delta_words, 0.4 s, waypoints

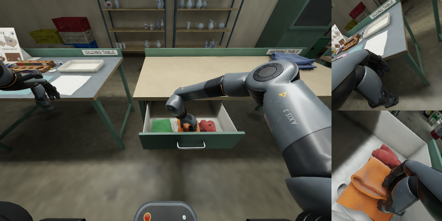R 130 559 413, -8 100 4, 99 8 -7, 31, tips 17 21 124, 25 68 125, 6 69 125, -14 68 121. L -469 298 349, -1 100 0, 44 1 -90, 54, tips 17 -11 124, 27 -82 125, 6 -82 125, -16 -82 121. Base. Head 0 45. Camera 1237, 0 71 71, 100 0 0

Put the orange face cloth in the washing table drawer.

R right 5 up 2 near 1 tipleft 3 close 16t500507500i499489500m500492500r500492500 L right 0 tipaway 0 close 1t500500500i500500500m500499500r500501502 B500500500
